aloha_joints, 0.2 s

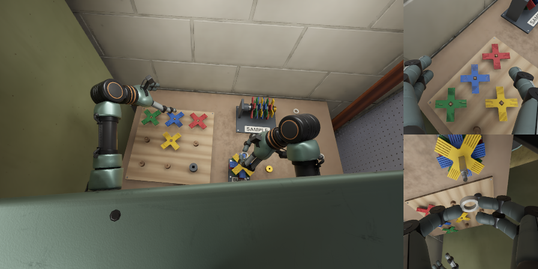R joints -19 7 133 32 -107 -145, 305 -156 190, 3 39 -92, -94 33 11, 19, tips 0 -20 130, 12 17 131, -12 14 130. L joints 9 1 98 34 -79 33, 559 124 198, 41 -55 -73, -84 -54 -7, 114, tips 0 66 146, 12 -64 147, -12 -65 146. Torso joints 881. Base. Head -4 66. Camera 116 7 809, 41 -4 -91, -7 -100 1
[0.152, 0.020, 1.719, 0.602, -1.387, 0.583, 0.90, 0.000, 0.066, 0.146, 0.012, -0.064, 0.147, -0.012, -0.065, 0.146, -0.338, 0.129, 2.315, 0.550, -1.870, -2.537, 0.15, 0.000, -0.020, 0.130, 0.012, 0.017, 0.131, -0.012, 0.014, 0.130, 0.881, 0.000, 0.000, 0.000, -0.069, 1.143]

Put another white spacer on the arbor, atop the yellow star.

[0.154, 0.021, 1.715, 0.602, -1.386, 0.583, 0.90, 0.000, 0.066, 0.146, 0.012, -0.064, 0.147, -0.012, -0.065, 0.146, -0.337, 0.125, 2.313, 0.547, -1.871, -2.540, 0.03, 0.000, -0.017, 0.129, 0.012, 0.014, 0.130, -0.012, 0.014, 0.130, 0.882, -0.001, -0.002, -0.002, -0.067, 1.143]
